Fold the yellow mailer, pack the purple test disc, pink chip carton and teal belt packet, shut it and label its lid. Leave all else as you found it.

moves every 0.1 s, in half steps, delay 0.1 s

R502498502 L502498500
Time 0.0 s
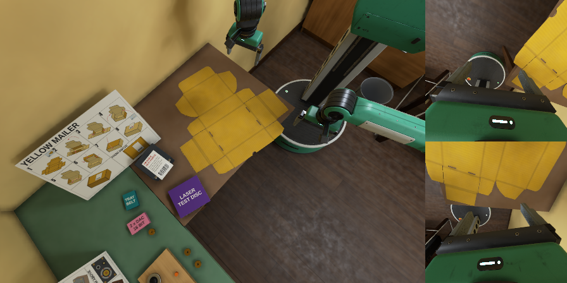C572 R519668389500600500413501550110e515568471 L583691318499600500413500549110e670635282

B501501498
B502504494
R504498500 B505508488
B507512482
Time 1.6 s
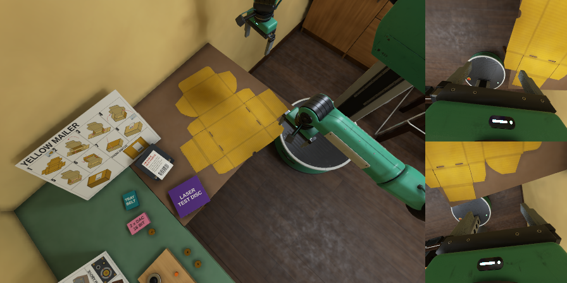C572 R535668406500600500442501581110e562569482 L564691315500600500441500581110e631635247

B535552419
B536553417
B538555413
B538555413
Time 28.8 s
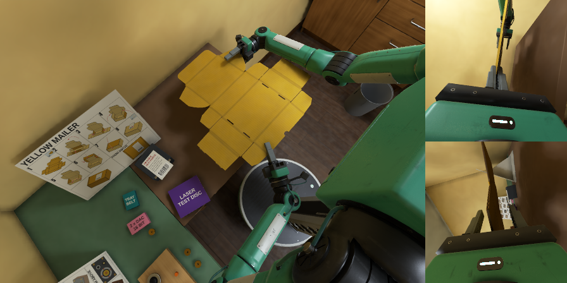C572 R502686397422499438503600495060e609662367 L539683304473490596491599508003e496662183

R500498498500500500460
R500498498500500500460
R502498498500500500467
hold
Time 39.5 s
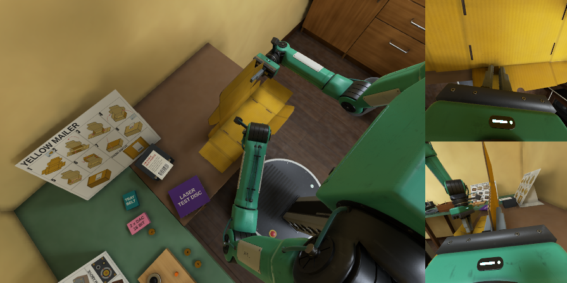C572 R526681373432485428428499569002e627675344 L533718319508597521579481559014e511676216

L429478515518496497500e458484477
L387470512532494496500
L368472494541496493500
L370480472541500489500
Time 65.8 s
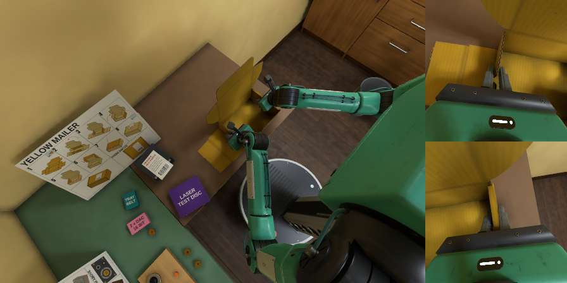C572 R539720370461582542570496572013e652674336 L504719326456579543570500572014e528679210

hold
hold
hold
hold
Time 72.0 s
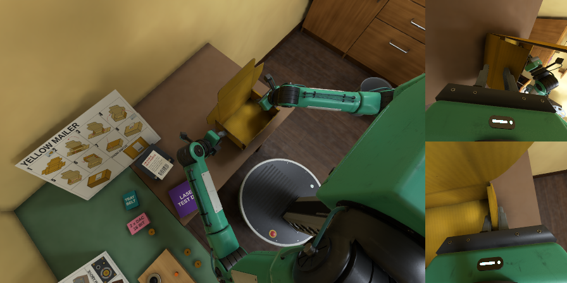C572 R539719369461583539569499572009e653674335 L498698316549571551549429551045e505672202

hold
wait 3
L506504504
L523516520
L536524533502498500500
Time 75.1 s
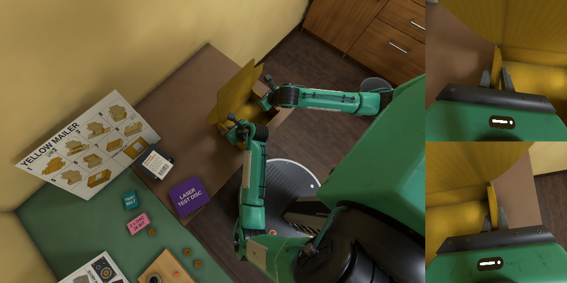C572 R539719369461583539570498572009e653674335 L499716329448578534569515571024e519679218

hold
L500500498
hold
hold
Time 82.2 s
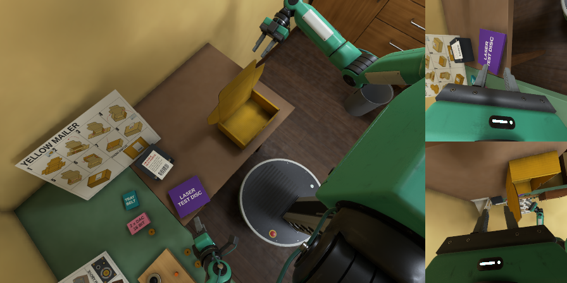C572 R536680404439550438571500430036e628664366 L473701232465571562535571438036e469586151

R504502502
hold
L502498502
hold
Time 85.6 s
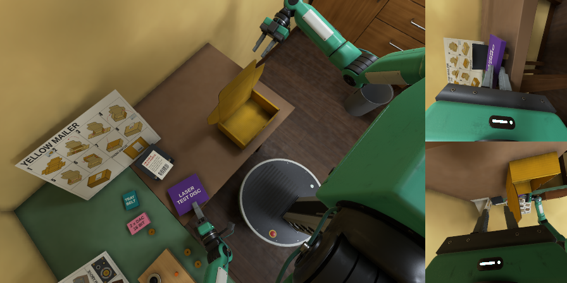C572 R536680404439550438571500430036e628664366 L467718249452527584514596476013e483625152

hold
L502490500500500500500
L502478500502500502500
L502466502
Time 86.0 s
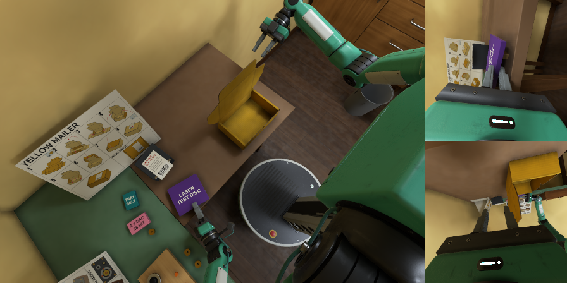C572 R536680404439550438571500430036e628664366 L467717249452526584513596477013e483625152

L502454500498500500504
L508422499492500495504
L518392499488498493500
L535390521487496491500
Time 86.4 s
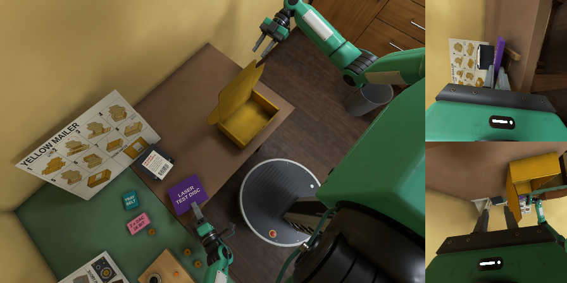C572 R536680404439550438571500430036e628664366 L467708249452529583514596475010e480617150

L553408548487492491500
L571432575487486491500
L583450594487482491500e525594518
L589460603487482489500
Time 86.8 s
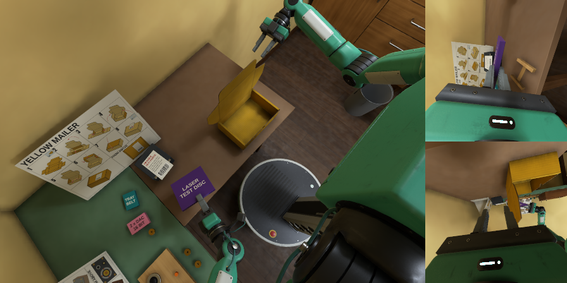C572 R536680404439550438571500430036e628664366 L476689258449541576523591466010e476608149

L589460605487482489500
L587462603487484489500
L589464603487484489500e576678618
L586472607487488489500
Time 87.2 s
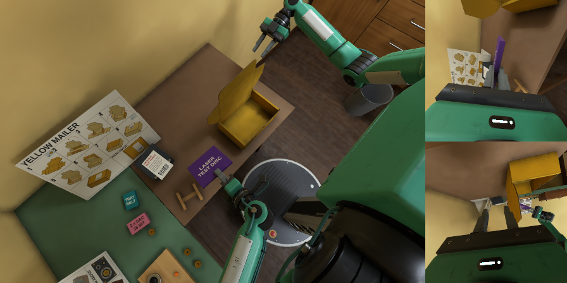C572 R536680404439550438571500430036e628664366 L494681279444553564536585461010e487640160

L584478613487492489500
L581486618487496489500
R502498498 L581494620489498489500
L579498618489500487500e576556668
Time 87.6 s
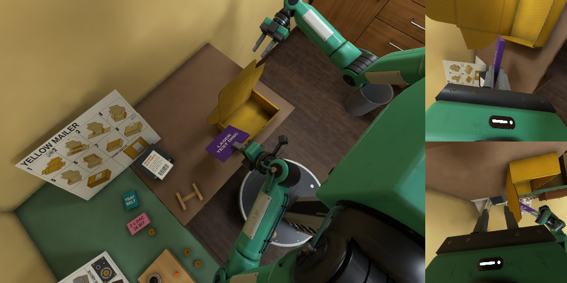C572 R536680404439550438571500430036e628664366 L511676303445563554545577456010e504670193

L577498618489500487500e572534668
L577498620487500485500e572518660
L572498612489500487500
L547496570495500492500
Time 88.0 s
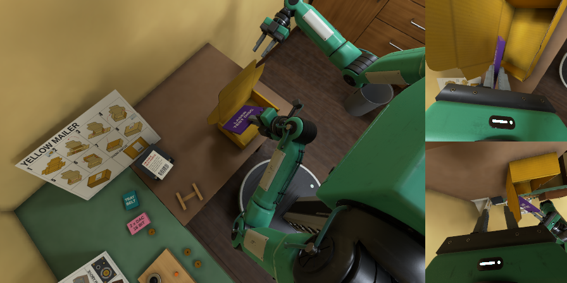C572 R537680404439550438571500430036e628664366 L527676329451573547553568449010e520679227

L518498523
hold
hold
L498498496500500500500
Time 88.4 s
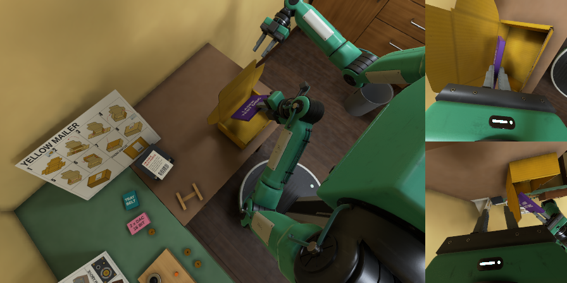C572 R537680404439550438571500430036e628664366 L533676338454576545555565447010e526678238

hold
L498504500
L485538507498500498500
L473576514496502496500
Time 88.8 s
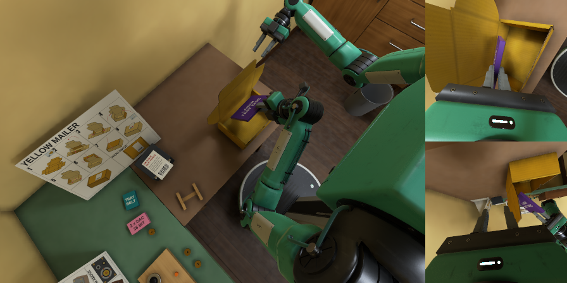C572 R537680405439550438571500430036e628664366 L533676338454577545555564447010e526678238

L471598516496502496500
L477596514
L487572509
L496538504
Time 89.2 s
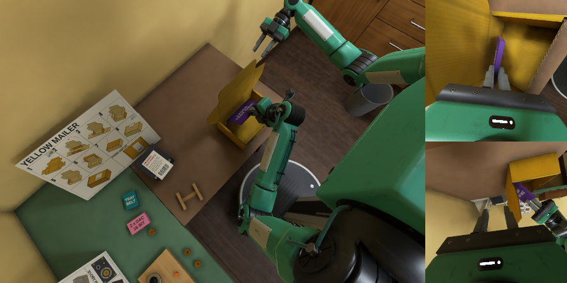C572 R536680404439550438571500430036e628664366 L528695342456579543556562445010e523679233

L498514498
hold
hold
hold
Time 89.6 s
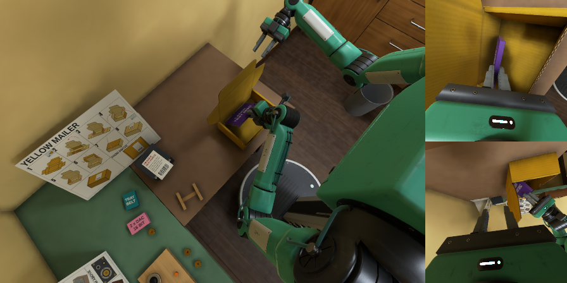C572 R537680404439550438571500430036e628664366 L527700342456579543556562445010e523679232

hold
hold
hold
L500496496
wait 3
L500498498500500500540
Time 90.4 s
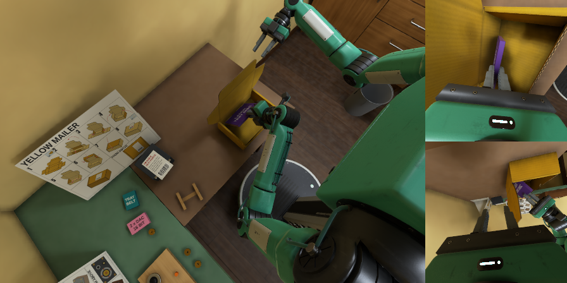C572 R537680404439550438571500430036e628664366 L527700342456579543556562445010e523679232

L500498498500500500540
L500498498500500500540
L500498498500500500540
hold
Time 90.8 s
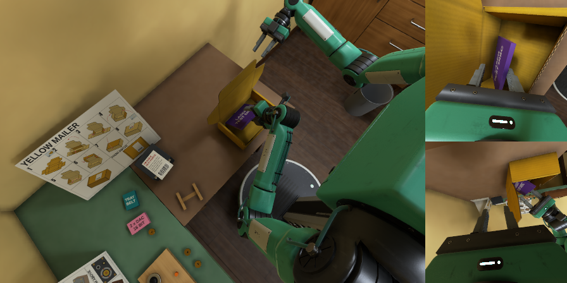C572 R537680404439550438571500430036e628664366 L527700342456579543556561445060e523679232

hold
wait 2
L500508496496500496500
L505526492489500489500
L507544490479500480500
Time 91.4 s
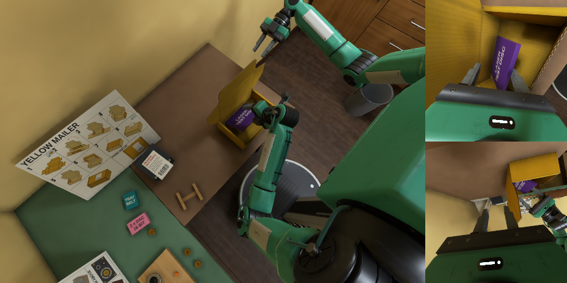C572 R537680404439550438571500430036e628664366 L527701342458581541558559443071e523679232

L507550490476500476500
L507550492474500474500
L505546492476500474500
L502542494478500476500
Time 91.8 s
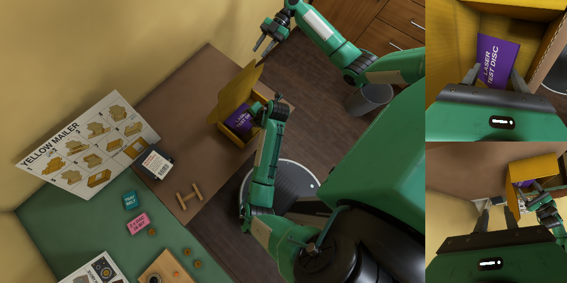C572 R537680404439550438571500430036e628664366 L529712341473593526566538435071e525679236

L500536496480500478500
L500530496481500481500
L500524496485500485500
L502514496489500489500
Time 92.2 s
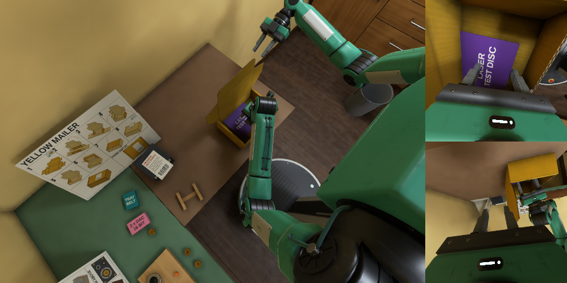C572 R537680404439550438571500430036e628664366 L529719340488598512570518431071e526678241

L502502494489500489500
L500464494489500489500
L494412494491500489500
L492392493492500493500
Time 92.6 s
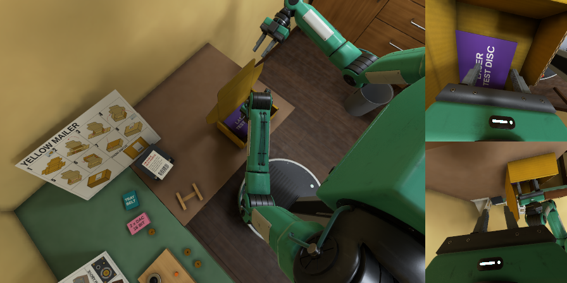C572 R537680404439550438571500430036e628664366 L529716340495600504571506430071e526677244

L489412489494500496500
L489434485
L489442485498500498500
L489442487498498498500e414476518
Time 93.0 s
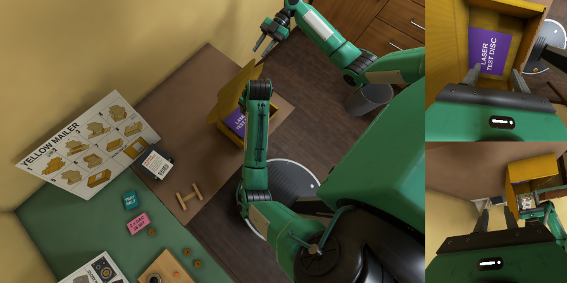C572 R537680404439550438571500430036e628664366 L527698338499600501571502430071e523676249

L482460477498490498500e379468503
L465486459496478498500e414480476
L445502434498458498500e460502441
L426502410500440500500e468510411
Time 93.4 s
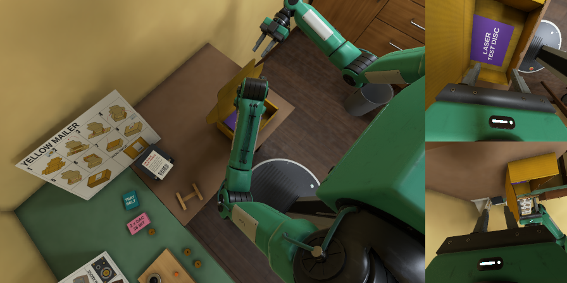C572 R536680405439550438571500430036e628664366 L522692332500600500578500438071e507671248

L412502393500428500500e468508393
L406502391500424500500e474502390
L402504390500422500500e458488385
L402504392500424500500e432466383
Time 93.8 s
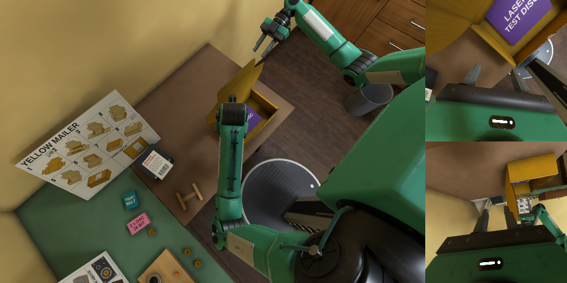C572 R537680404439550438571500430036e628664366 L504693311500600500599500485071e502673227

L397504396500426500500e415446381
L393504402500424500500e412430385
L391502406500424500500e442438395
L389502408500424500500e479456408
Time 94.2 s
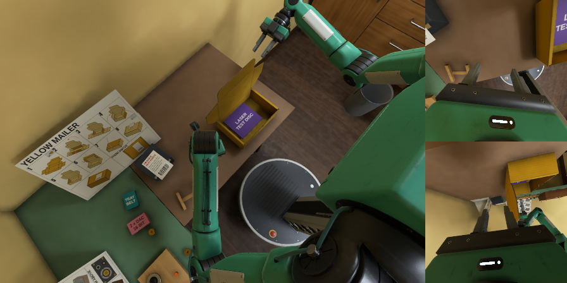C572 R536680404439550438571500430036e628664366 L482694290500600500592500538071e486663202

L391502408500424498500
L388502410500424500500
L388504410500424500500
L386504409500424500500
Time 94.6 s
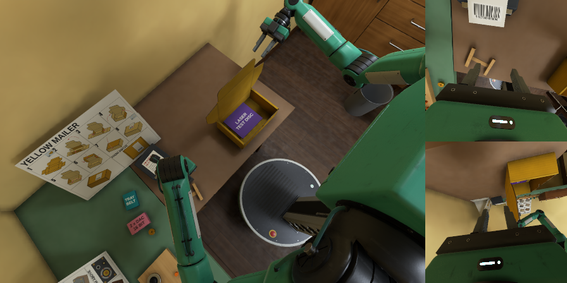C572 R537680404439550438571500430036e628664366 L459695271500600500559499581071e485656184

L386502409500424502500
L388502412498424502500
L388502412498424500500
L388504410500424500500
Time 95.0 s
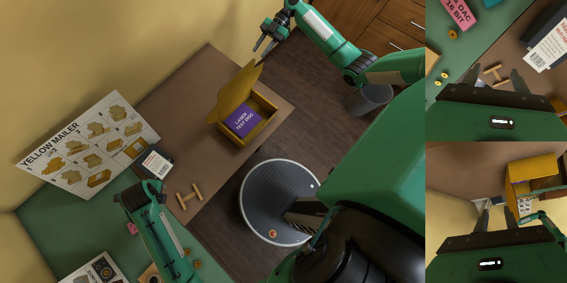C572 R536680404439550438571500430036e628664366 L435696252501600500507500600071e487652176

L390504410500426502500
L394502414500428502500
L413500431498440502500
L441500452498458502500
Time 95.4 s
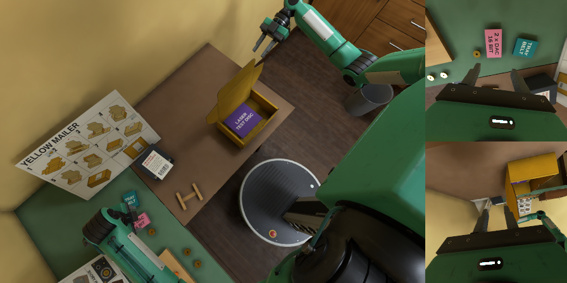C572 R536680404439550438571500430036e628664366 L413697234501600501456500590071e486652176

L470500476498480502500
hold
hold
L504498500500500500500
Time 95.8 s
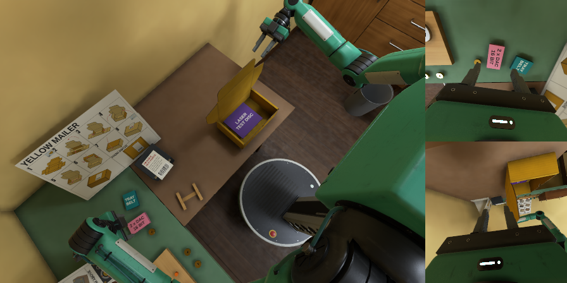C572 R536680404439550438571500430036e628664366 L407697229500600500444500583071e484651178

L502498500
hold
hold
hold
hold
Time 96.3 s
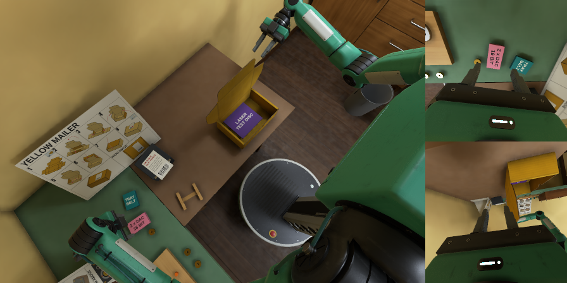C572 R536680404439550438571500430036e628664366 L407697229500600500444500583071e484651178

L504498500
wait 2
L502496500
hold
L504510500500500502493
L506546498
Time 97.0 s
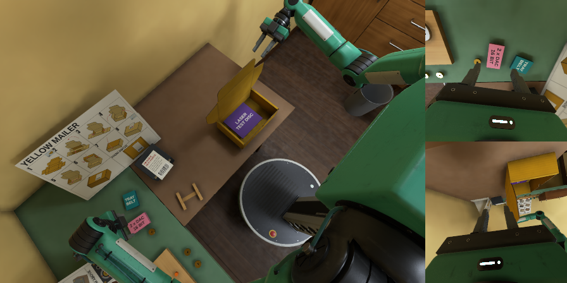C572 R536680404439550438571500430036e628664366 L407697229500600500444500583071e484651178

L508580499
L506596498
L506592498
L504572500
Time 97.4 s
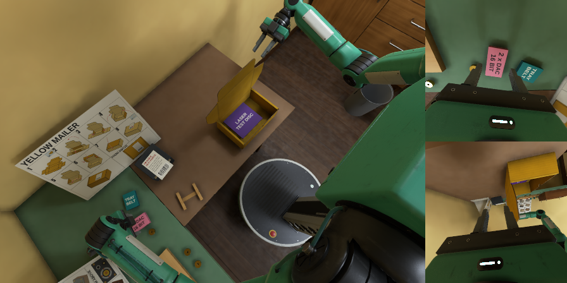C572 R536680404439550438571500430036e628664366 L408714229500600500444500583064e487655180

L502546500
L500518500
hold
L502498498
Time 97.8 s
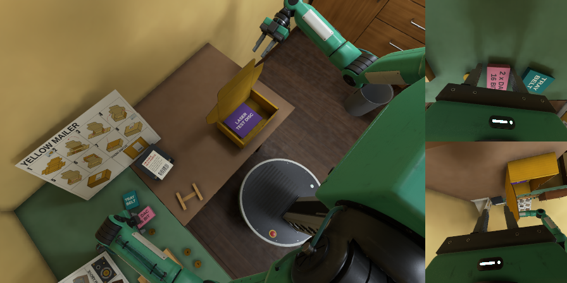C572 R536680404439550438571500430036e628664366 L408723229500600500444500583064e489657183

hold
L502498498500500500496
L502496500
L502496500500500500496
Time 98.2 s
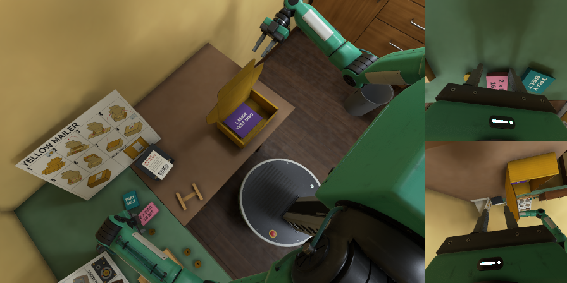C572 R536680404439550438571500430036e628664366 L408723229500600500444500583060e489657183

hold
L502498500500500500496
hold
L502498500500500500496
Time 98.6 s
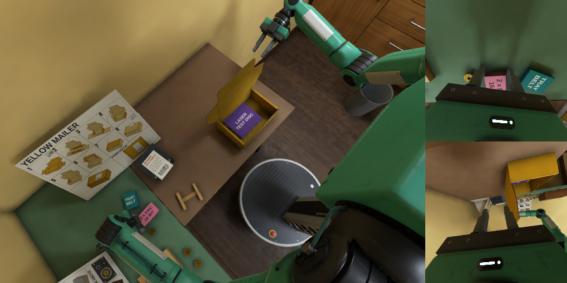C572 R536680404439550438571500430036e628664366 L408723229500600500444500583051e489657183

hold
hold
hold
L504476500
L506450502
